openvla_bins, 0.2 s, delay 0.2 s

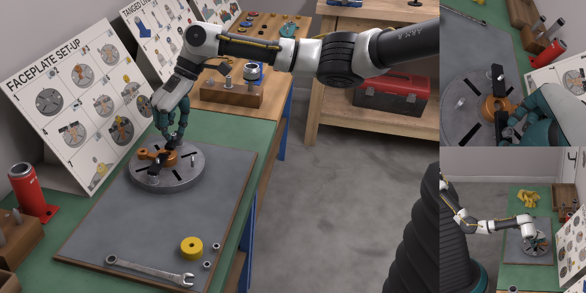R -109 -33 975, 1 81 59, -74 40 -54, 10, tips 15 29 125, 16 65 126, 6 43 74, -10 40 66, -22 39 59. Base. Camera 633, 0 -81 -58

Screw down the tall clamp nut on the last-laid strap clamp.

128 129 127 128 120 122 27 128 128 128 128 128 128 128 128 128 128 128 128 128 128 128 128 128 128
